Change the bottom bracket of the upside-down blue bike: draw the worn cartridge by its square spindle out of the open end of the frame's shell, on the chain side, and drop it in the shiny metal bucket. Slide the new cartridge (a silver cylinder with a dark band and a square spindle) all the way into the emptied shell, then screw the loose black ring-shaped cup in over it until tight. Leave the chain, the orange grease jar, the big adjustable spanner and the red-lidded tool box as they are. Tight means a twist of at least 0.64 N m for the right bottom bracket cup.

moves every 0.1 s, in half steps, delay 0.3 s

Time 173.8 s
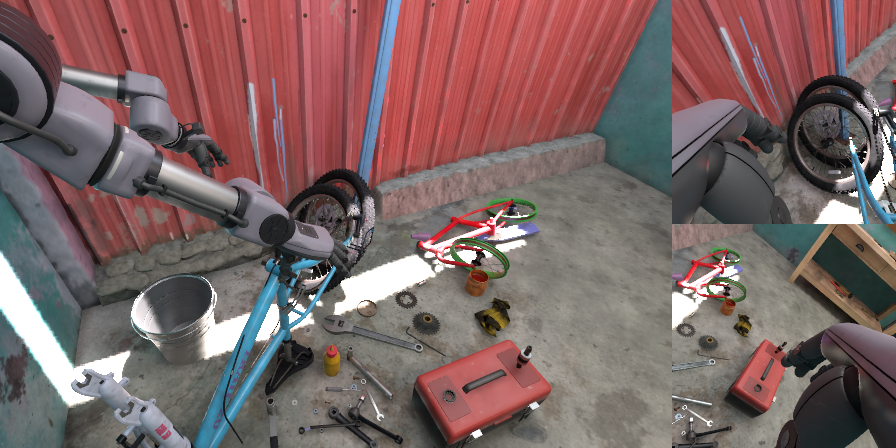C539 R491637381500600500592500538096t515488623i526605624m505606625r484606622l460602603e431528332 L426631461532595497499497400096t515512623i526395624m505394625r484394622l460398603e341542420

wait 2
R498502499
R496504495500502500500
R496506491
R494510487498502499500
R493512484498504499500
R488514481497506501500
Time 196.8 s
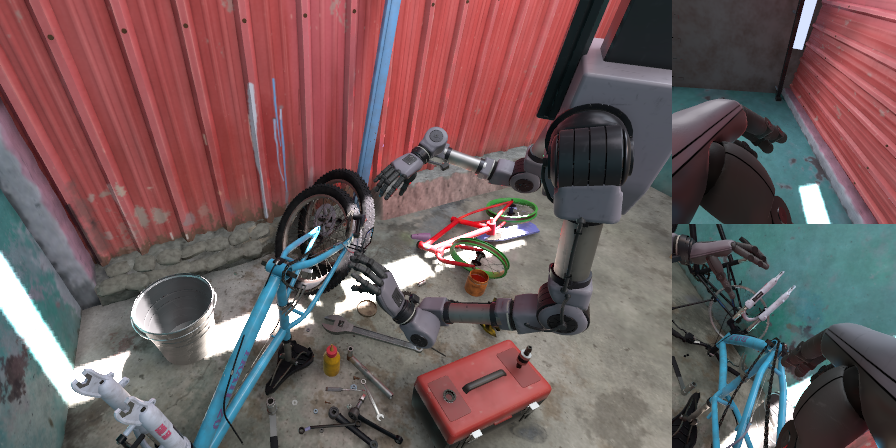C539 R551679506458589486440460431096t515488623i526605624m505606625r484606622l460602603e656662509 L516681417410502544502600501096t515512623i526395624m505394625r484394622l460398603e623663378

R500542500e500540500 L500542500e500540500
R500540500e500540500 L500542500e500540500
R500540500e500540500 L500540500e500540500
R500540500e500540500 L500540500e501540498
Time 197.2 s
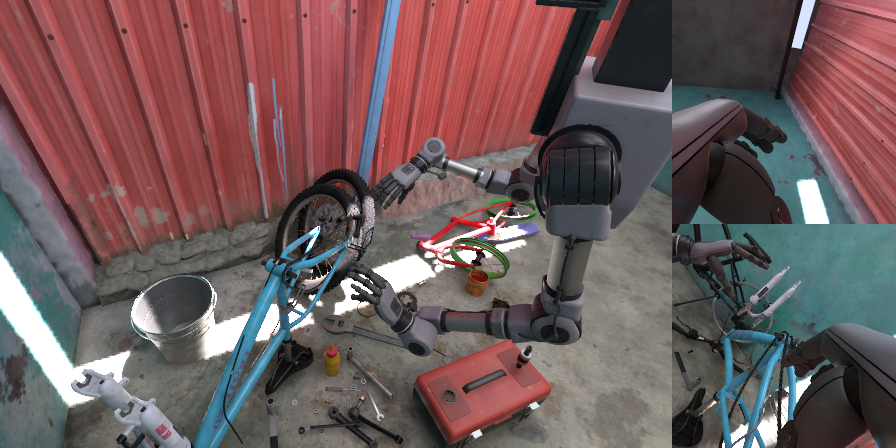C539 R551689506458589486440460431096t515488623i526605624m505606625r484606622l460602603e656671509 L516690417410502544502600501096t515512623i526395624m505394625r484394622l460398603e623672378

R500536500e499540502 L500536500e503538499
R500530500e498540503 L500530500e507540497
R500516500e498526503 L500516500e507526497
hold
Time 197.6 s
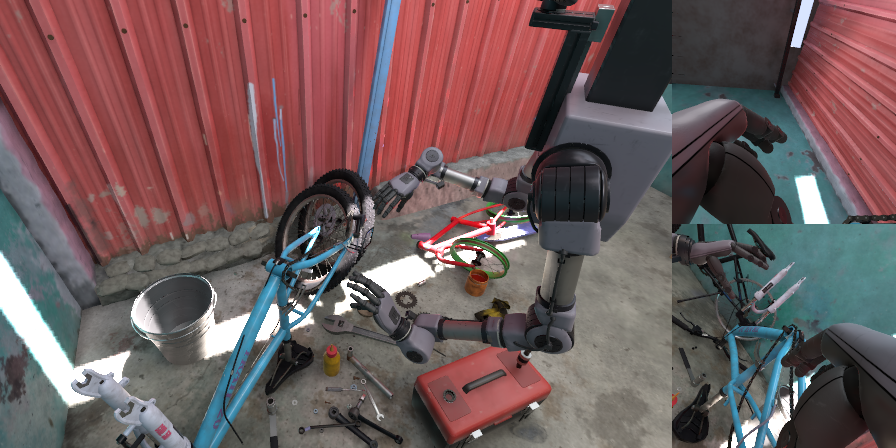C539 R551697506458589486440460431096t515488623i526605624m505606625r484606622l460602603e656680509 L516699417410502544502600501096t515512623i526395624m505394625r484394622l460398603e624681378

hold
hold
hold
hold
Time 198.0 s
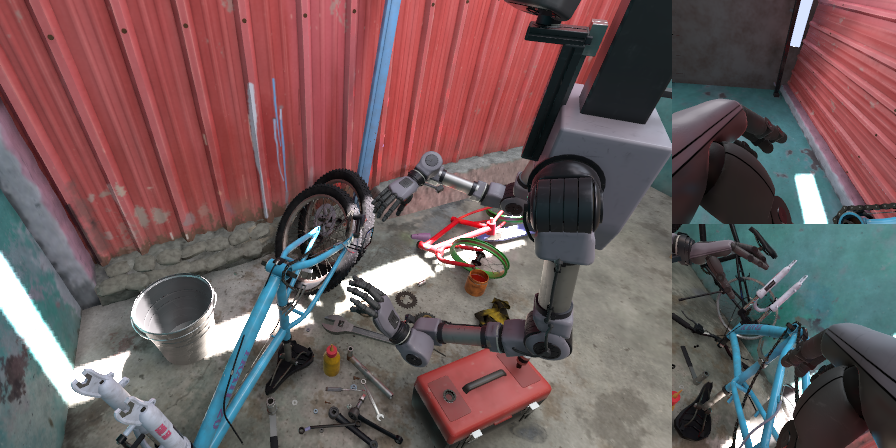C539 R551699506458589486440460431096t515488623i526605624m505606625r484606622l460602603e656684510 L516701417410502544502600501096t515512623i526395624m505394625r484394622l460398603e624684378

hold
Lr500505501
Lr502528499l503515506
Lr505559477l510546501
Lr504559452l513562477
Lr502534447l509546453
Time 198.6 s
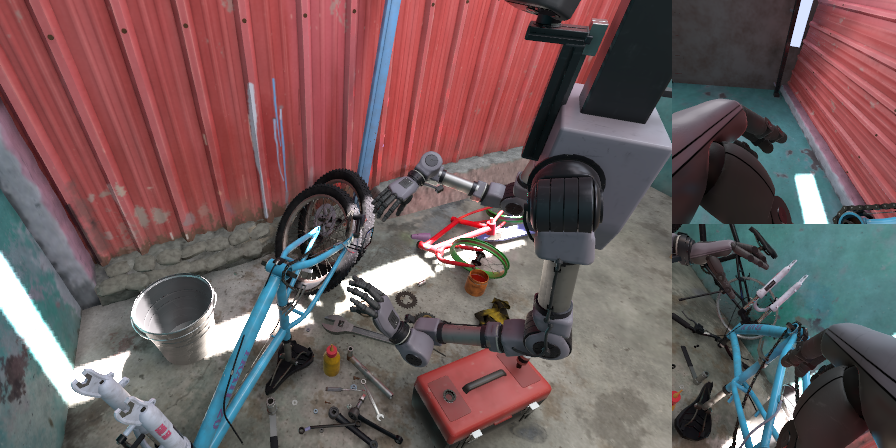C539 R551699506458589486440460431096t515488623i526605624m505606625r484606622l460602603e656684510 L516701417410502544502600501096t515512623i526395624m505394625r485403623l461401605e624684378

Ll503519459
Lr500501491
Lr500500497l500501494
L492500502t500497501i500502501m500503500l500499496
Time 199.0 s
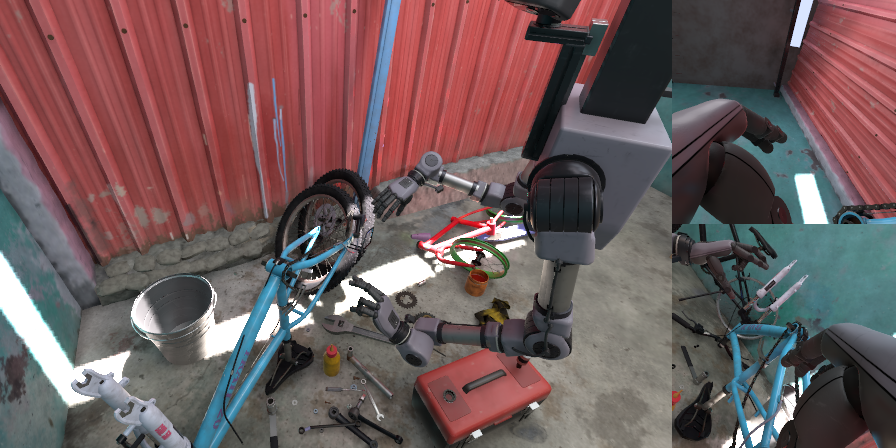C539 R551699506458589486440460431096t515488623i526605624m505606625r484606622l460602603e656684510 L516701417410502544502600501096t515512623i526395624m505394625r489460569l473463567e624684378

L472502511t500494501i499506501m500506500l500499497
L448502522t500491501i499509501m500509500
L426502531499502502500t500490500i499510500m500510500
L416502537t500490500i499510500m500511500
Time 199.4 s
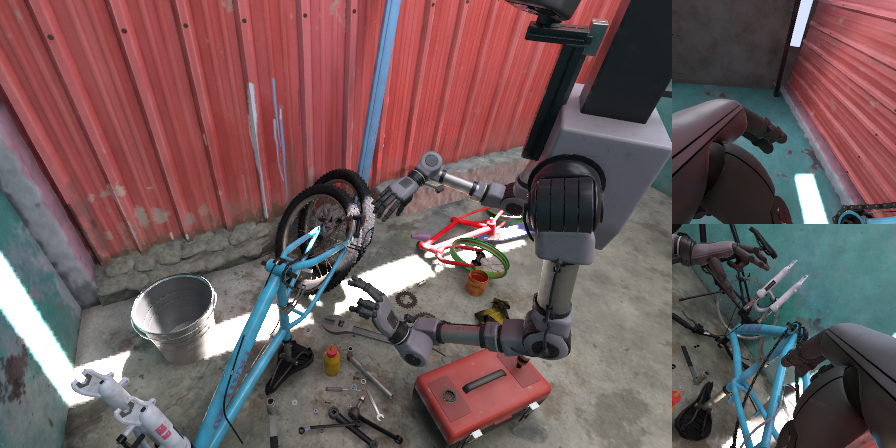C539 R551699505458589486440460431096t515488623i526605624m505606625r484606622l460602603e656684510 L514701418410502544502600501096t515510624i526397625m505397625r489460566l473463560e622685379

L411502536499502502500t500489500i499510500m500511500
L423504532t500489500i499510500m500511500
L439502526500502500500t500489500i499511500m500511500
L462502516t500489500i499511500m500511500
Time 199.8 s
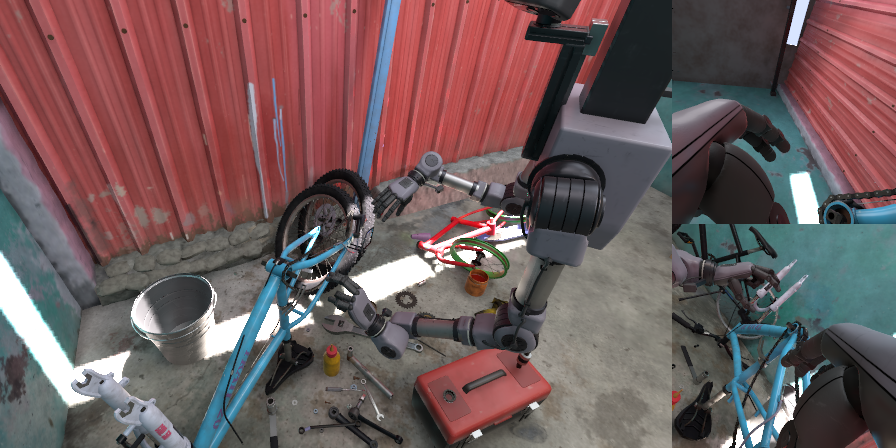C539 R551699506458589486440460431096t515488623i526605624m505606625r484606622l460602603e656684510 L496701426411500545500600500071t515497624i524411626m505410625r489460566l473462560e605687385

L484502507t500489500i499511500m500511500
Lt500490500i499511500m500511500
Lt500491500i499506500m500505500
L500500500t500498500i500504500m500505500
